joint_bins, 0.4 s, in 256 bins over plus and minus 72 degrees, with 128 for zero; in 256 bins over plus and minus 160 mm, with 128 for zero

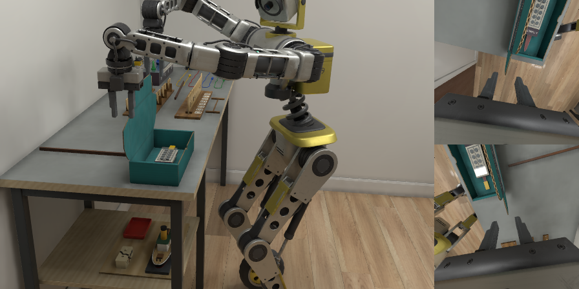R joints 124 27 -112 92 -61 87 -9, 446 -116 1045, -2 -4 -100, 92 -40 0, 36. L joints 97 24 -84 45 92 -102 -90, 591 224 1012, -3 -6 -100, -92 39 0, 37. Torso joints 372. Base. Camera 711 1482 1405, -28 -89 -36, -96 29 3

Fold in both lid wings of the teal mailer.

125 127 124 131 125 123 130 83 128 128 128 128 128 128 128 86 128 128 128 128
